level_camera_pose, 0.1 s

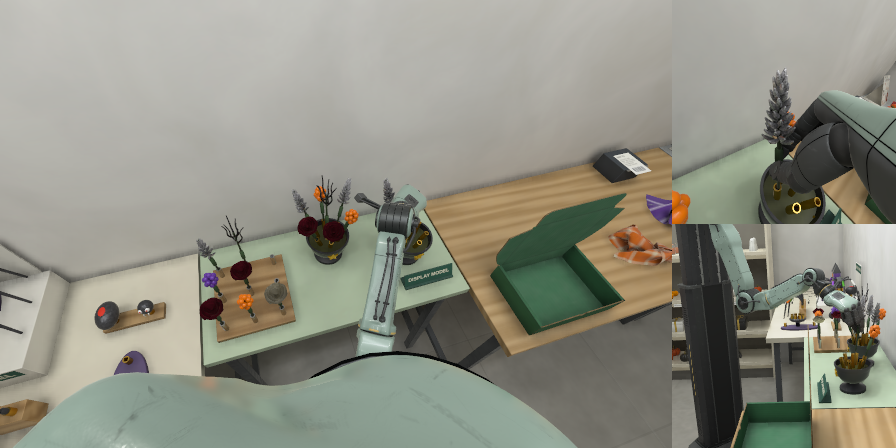R 173 715 585, -9 94 34, 67 -19 72, 0, tips 20 42 148, 21 69 150, 8 54 78, -14 50 69. Base. Head 33 53. Camera 936, 0 80 60, 100 0 0
R543679396491594534567481572000t500500500i500500500m500500500r500500500 B500500500 E500500

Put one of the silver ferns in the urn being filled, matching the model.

R543679396491592537566478571000t501505498i501494498r500500501
